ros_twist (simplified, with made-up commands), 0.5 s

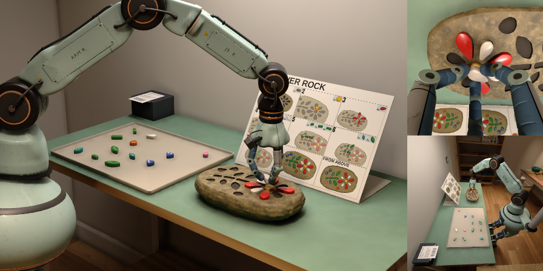R 384 -439 101, -1 1 -100, 47 88 0, 18, tips 0 -17 147, 15 8 147, -15 9 147. Base. Camera -817 -1281 753, 70 62 -35, 66 -75 0

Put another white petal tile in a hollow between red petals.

twist: {linear: {x: -0.015, y: -0.066, z: -0.017}, angular: {x: 0.00, y: -0.02, z: 0.15}}
gripper: {position: 0.003}
thumb: {thumb_x: 0.000, thumb_y: 0.000, thumb_z: 0.000}
index: {index_x: 0.000, index_y: 0.000, index_z: 0.000}
middle: {middle_x: 0.000, middle_y: 0.000, middle_z: 0.000}
cmd_vel: {linear: {x: 0.000, y: 0.000}, angular: {z: 0.000}}
